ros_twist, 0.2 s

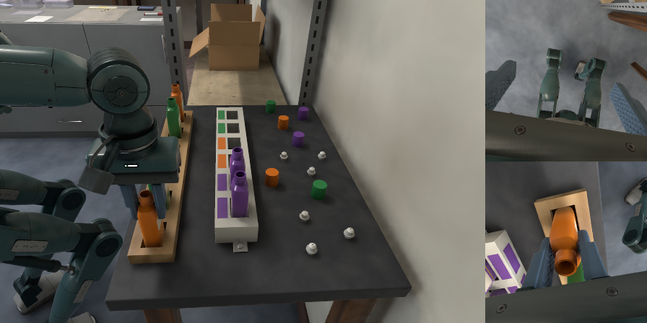R 154 -587 80, 0 0 -100, -74 67 0, 28. L 398 124 319, 0 0 -100, 0 -100 0, 110. Base. Camera 16 -906 420, 59 54 -60, 69 -72 3

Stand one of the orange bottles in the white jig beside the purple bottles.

right_twist: {linear: {x: -0.001, y: 0.001, z: 0.074}, angular: {x: 0.00, y: 0.00, z: 0.00}}
right_gripper: {position: 0.021}
left_twist: {linear: {x: 0.000, y: 0.000, z: 0.000}, angular: {x: 0.00, y: 0.00, z: 0.00}}
left_gripper: {position: 0.110}
cmd_vel: {linear: {x: 0.000, y: 0.000}, angular: {z: 0.00}}
